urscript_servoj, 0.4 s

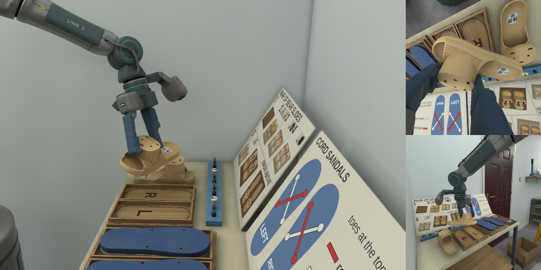R joints 12 11 108 -25 51 74, 515 -187 163, 13 -37 -92, 95 31 1, 61. Torso joints 44. Base. Camera 111 -1013 517, 52 78 -34, 83 -56 0
servoj([0.2092, 0.1836, 1.8908, -0.4385, 0.8970, 1.2943])
rq_move(82)
set_torso([0.044])
set_base([0.000, 0.000, 0.0000])

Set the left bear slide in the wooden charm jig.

servoj([0.2231, 0.3443, 1.8153, -0.6481, 1.2004, 2.0558])
rq_move(113)
set_base([0.000, 0.000, -0.0001])
